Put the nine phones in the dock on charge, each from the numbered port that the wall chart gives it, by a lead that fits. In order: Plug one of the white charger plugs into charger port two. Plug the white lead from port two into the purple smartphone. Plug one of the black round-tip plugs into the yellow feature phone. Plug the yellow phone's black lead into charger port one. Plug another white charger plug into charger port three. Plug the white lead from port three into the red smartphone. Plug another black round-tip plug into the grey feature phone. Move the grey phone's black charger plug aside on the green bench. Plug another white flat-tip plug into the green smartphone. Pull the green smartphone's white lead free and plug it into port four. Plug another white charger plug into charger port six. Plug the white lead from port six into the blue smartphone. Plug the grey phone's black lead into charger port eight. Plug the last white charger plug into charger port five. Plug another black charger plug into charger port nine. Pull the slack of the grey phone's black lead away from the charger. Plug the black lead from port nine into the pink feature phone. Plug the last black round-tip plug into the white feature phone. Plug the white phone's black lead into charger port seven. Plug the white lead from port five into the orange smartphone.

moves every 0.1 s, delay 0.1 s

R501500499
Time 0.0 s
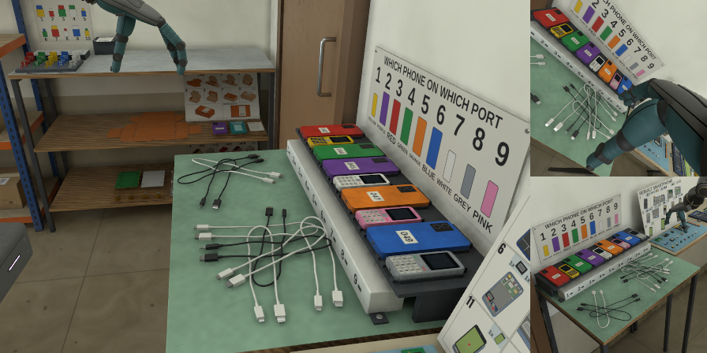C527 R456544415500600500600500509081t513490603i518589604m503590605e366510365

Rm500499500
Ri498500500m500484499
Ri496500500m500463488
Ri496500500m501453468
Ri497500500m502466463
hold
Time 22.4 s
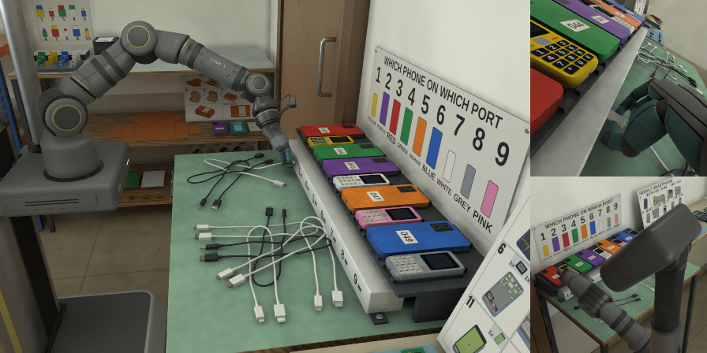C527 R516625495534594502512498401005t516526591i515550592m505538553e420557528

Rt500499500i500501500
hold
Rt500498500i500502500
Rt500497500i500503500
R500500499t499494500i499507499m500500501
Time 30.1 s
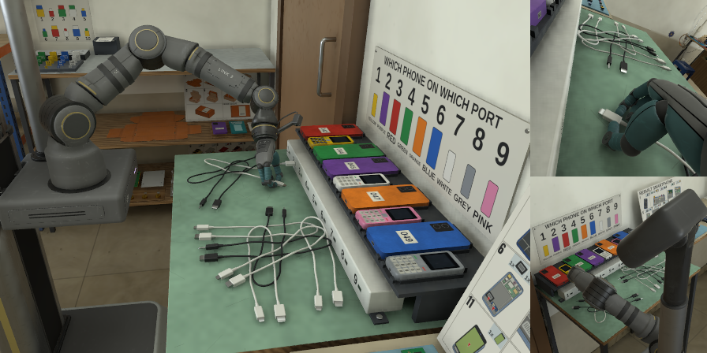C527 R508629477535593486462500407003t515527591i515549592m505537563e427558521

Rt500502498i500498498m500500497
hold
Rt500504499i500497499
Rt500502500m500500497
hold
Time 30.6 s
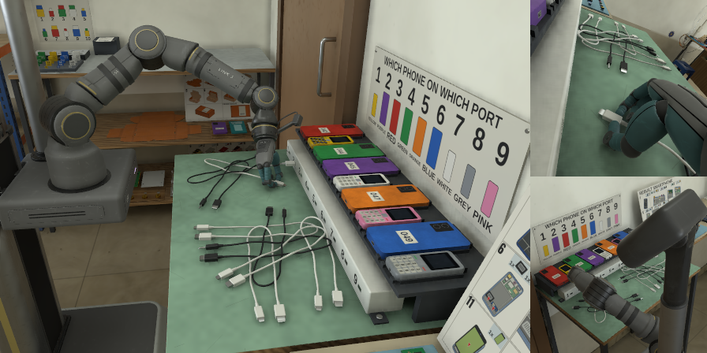C527 R508630477535593486462500407003t515527590i515548591m505537559e427558521

Rm500500498
hold
hold
R501489499500499500500t501503499
R501479498500498500500i501497499m500500499
R502472493500495500500t501504499i501496499m500500498
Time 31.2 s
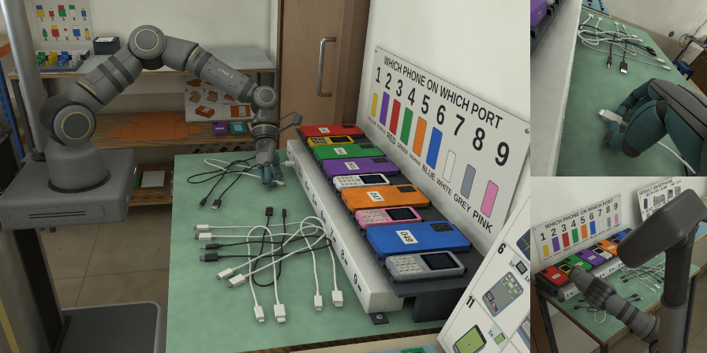C527 R508628477535593486463500407003t515527590i515548592m506537557e426557520

R502472488500491501500
R504476481500485501500i500496498
R504480476500481501500
R505483473499479501500
R505485472499478501500
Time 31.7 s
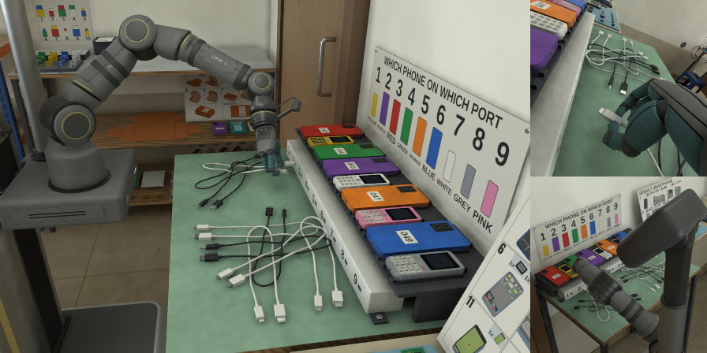C527 R509619472536593491476500403003t515527591i515548592m506537555e423551517

R506486471499478500500
R507487472499478500500
R509488476499481500500
R513491481499484500500
R518495489500489500500
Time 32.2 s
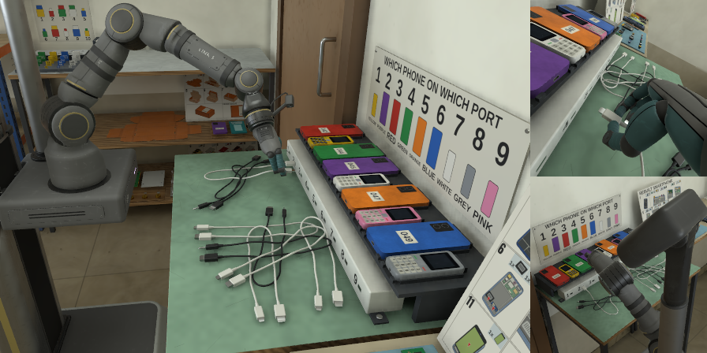C527 R512613460536593501509498400003t515527591i515548592m506537555e420544507

R520498495
R516500499
R509501500500499500500
Rt500504498
hold
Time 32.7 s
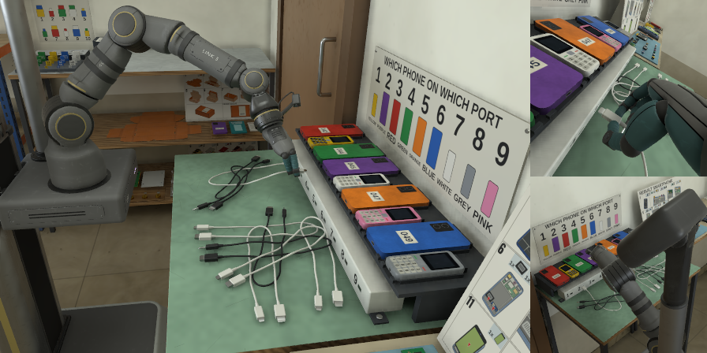C527 R518612459535593504516498401003t515527591i515548592m506537555e423545505

hold
hold
hold
hold
hold
hold
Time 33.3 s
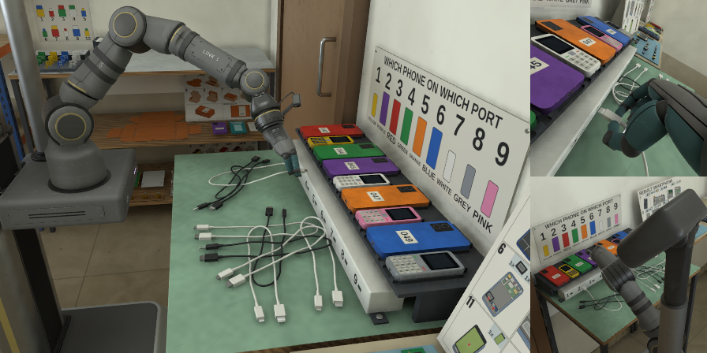C527 R518612459536593504516498401002t515527590i515548592m506537555e423545505

hold
R506499501500499500500
R512500502500498500500
R517500502501497500500
R518501502501496500500
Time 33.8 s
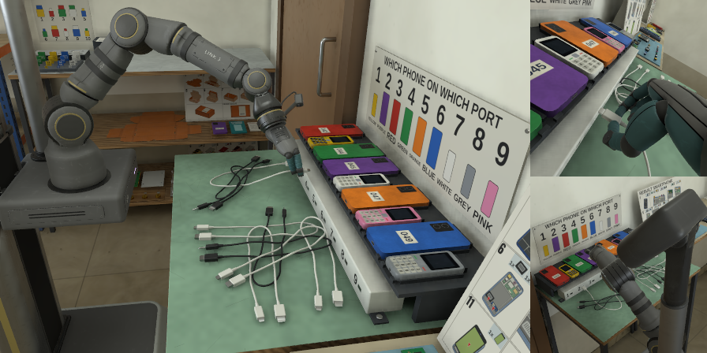C527 R521612459535593505518498402002t515527590i515548592m506537555e425547504

R518500502501496500500
R517500503
R515500502500498500500i501496498
R512500502500498500500
R509500501
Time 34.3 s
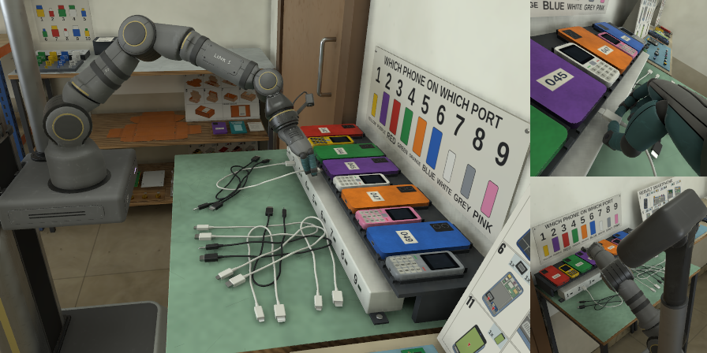C527 R528612460535593507522499402002t515527590i516548592m506537555e429550502

R507499501t500503499
R505500501
hold
R502500500t500504499
Rt501505498i501495497m500501499
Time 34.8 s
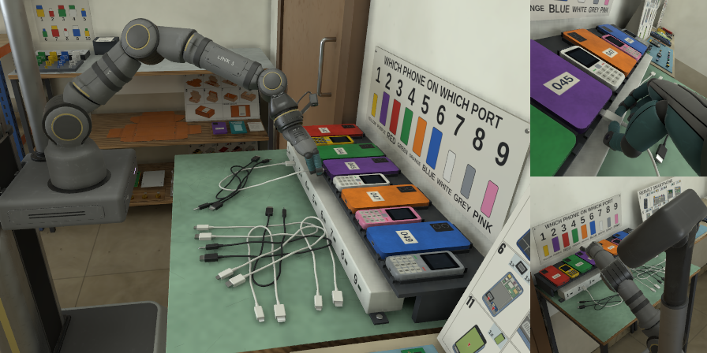C527 R529612461535593507523499403003t514527590i516548592m506537555e431551502

Ri501494497m500501498
Rt501506498i501493496
Rt501507498
Rt502513494i502487492
R502500501t504520488i505481486
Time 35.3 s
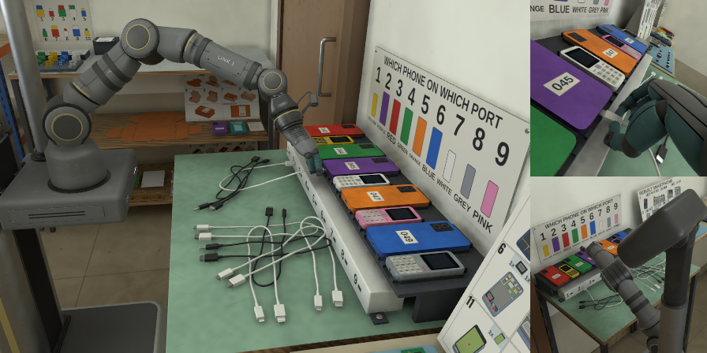C527 R529612461535593507523499403002t514528590i516548592m506538553e431551502

R503500502t504523486i505479483
R504500503t504523485i504478482
R505499503i505478482
R505499504m500500499
R506499504t506522486
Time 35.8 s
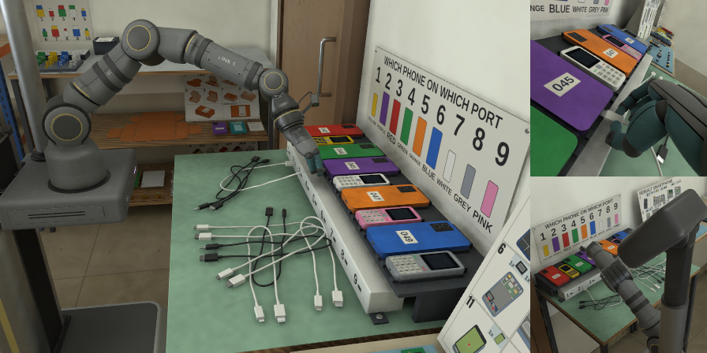C527 R530612461535594507522499403000t512529590i516547592m506538553e431552502

R507500504
R507500504
R508500505
hold
hold
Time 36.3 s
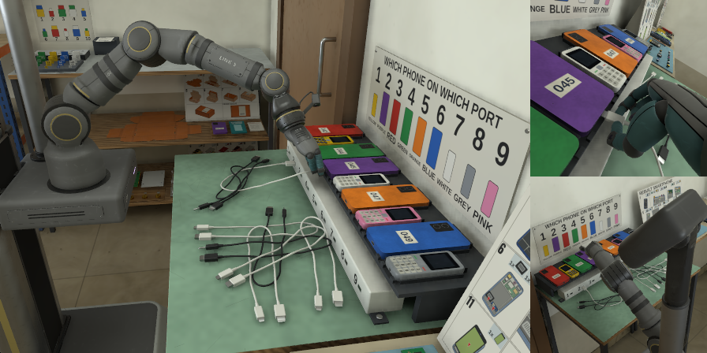C527 R530612461535594507522499402000t511530590i516547592m506538553e432553501

R507499505
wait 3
R504501503t507518489i504482487
R502502502t506516491i503484489
R501503502t506514492i503486491
Rt506512493i503487492
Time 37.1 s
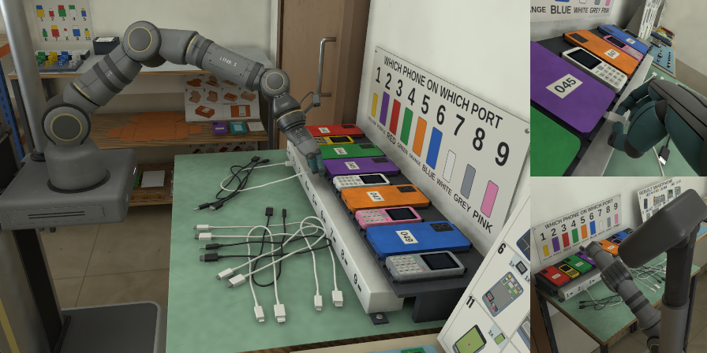C527 R530613461535593507522499403000t510530590i516547592m506538553e432553501

R502501503t505511494i502488493
R503500504t505511495
R503498503t504510495i502489494
hold
R504499502i501490494
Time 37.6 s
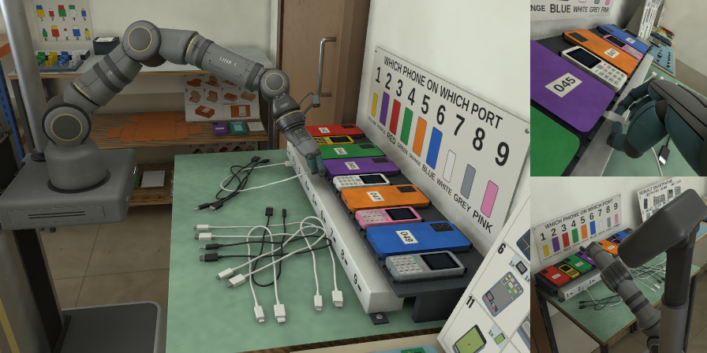C527 R530613461535593507522499402001t511529590i517547592m506538553e432552502

R504500502t504509496
R504502502
R504502503
R504501504
R504499505
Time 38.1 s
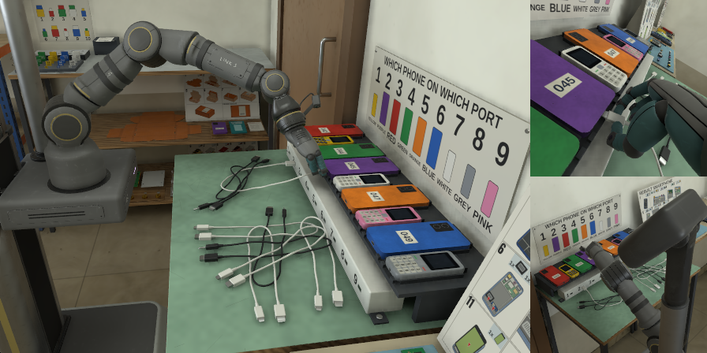C527 R531613460535593507522499403001t511529590i518547592m506538553e432553501

R504497505
R504497504
R505498503
R505500502
R505501503
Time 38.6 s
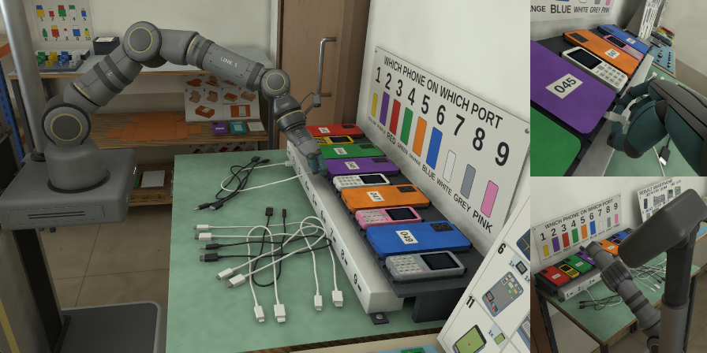C527 R531613461535593507522499403001t511529590i518547592m506538553e432553501

R504502503
R504500503
hold
hold
R503499503
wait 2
R498499502t505508497i499491495
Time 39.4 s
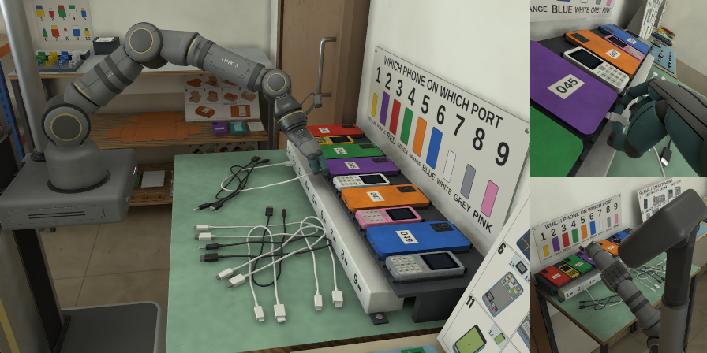C527 R531613461535593507522499403001t511529590i518547592m506538553e432553501

R492499501
R487499500
R485499498
R488500497t502506498i501494497
Rt502504498i501496498
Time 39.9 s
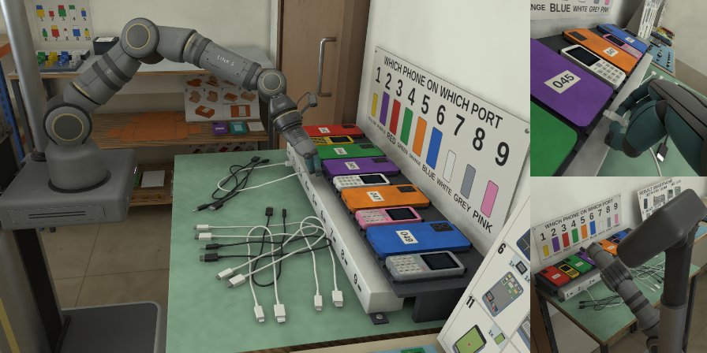C527 R528613461535593507523499403002t513528590i515547592m506538553e429550502

R498500499m500500501
Rt501504498
Rm500500502
hold
R502499500500501502500
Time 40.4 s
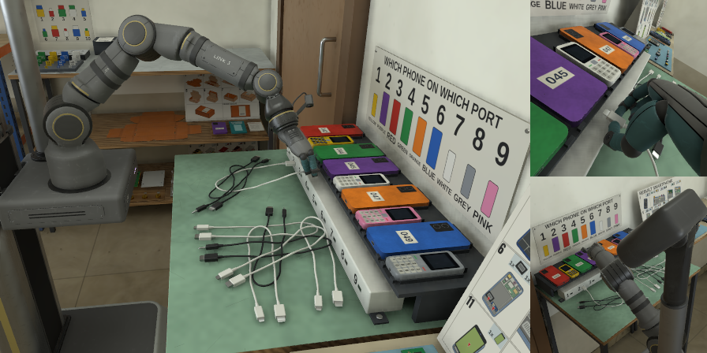C527 R527613461535593507523499403003t514527590i516547592m506538554e429550502

R507498501499502505500
R510498501499502506500
R510499502499501505500
R508500501
R507500501
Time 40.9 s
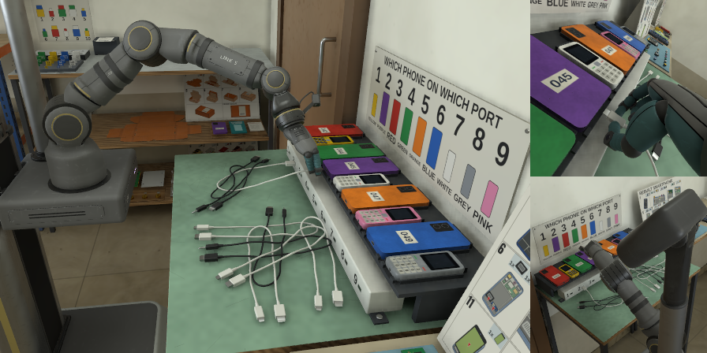C527 R529613461530595505521499402003t514527590i516547592m506538555e433554501

R505500500
hold
Rt500505498i501495497
Ri501494497
Rt500506498i501493497m500500499
